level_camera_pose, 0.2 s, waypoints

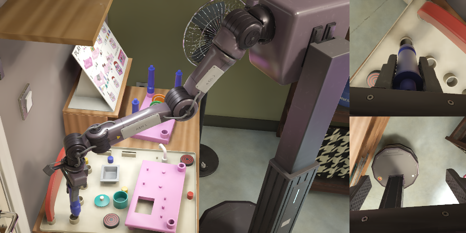R 403 775 1619, 0 100 0, 85 0 53, 110. L -272 1090 896, -12 99 -8, -54 0 84, 31. Base. Camera 1995, 4 63 77, 100 -7 0
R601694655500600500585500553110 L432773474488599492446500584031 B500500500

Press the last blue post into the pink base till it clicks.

L445767489488599492445500584020
